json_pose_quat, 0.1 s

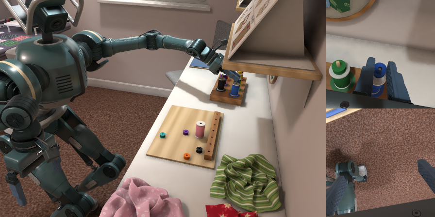R 336 -423 60, 0 0 -100, 0 -100 0, 110. L 701 335 117, 87 2 -50, 2 -100 0, 19. Base. Camera 793 -769 571, -31 81 -50, 93 37 3
{"right": {"position": [0.336, -0.423, 0.060], "rotation": [0.000, 1.000, -0.001, 0.000], "gripper": 0.110}, "left": {"position": [0.701, 0.335, 0.117], "rotation": [0.005, -0.866, -0.011, -0.500], "gripper": 0.019}, "base": [0.000, 0.000, 0.000]}

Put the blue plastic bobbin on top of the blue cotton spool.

{"left": {"position": [0.701, 0.335, 0.106], "gripper": 0.014}}
